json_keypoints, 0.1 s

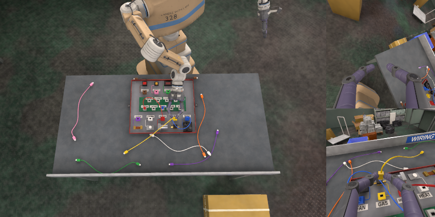R 583 -327 129, 68 -50 -53, -64 -76 -11, 8, tips 0 -12 146, 0 13 147. L 464 352 281, 59 -2 -80, 53 -75 41, 27, tips 0 22 146, 0 -22 146. Base. Camera 917 -596 1437, -29 17 -94, 51 86 0
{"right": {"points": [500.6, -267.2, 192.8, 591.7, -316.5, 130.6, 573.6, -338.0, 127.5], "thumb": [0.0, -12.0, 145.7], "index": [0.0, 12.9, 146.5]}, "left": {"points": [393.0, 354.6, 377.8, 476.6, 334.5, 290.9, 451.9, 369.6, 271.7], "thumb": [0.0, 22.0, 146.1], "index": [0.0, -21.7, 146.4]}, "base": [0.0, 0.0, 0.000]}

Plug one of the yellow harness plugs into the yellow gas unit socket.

{"right": {"points": [482.4, -255.2, 156.1, 575.9, -305.6, 99.3, 564.6, -322.1, 98.9], "thumb": [0.0, 0.0, 140.6], "index": [0.0, -6.1, 137.6]}, "left": {"points": [393.1, 354.7, 377.8, 476.6, 334.6, 290.8, 452.0, 369.5, 271.7], "thumb": [0.0, 21.8, 146.1], "index": [0.0, -21.5, 146.4]}, "base": [-0.1, 0.0, 0.000]}
